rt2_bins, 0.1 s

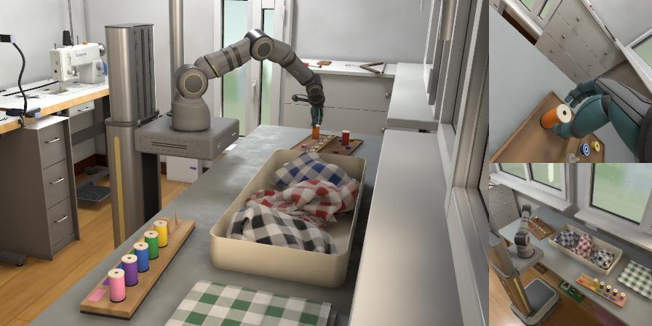R 416 472 70, 1 5 -100, 14 99 5, 40, tips 13 13 105, 20 65 105, 5 65 105. Base. Camera 723 -1545 580, -28 91 -32, 95 30 2

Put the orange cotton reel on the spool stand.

0 128 128 128 128 128 128 153 128 128 128 128 127 128 128 127 128 128 128 128
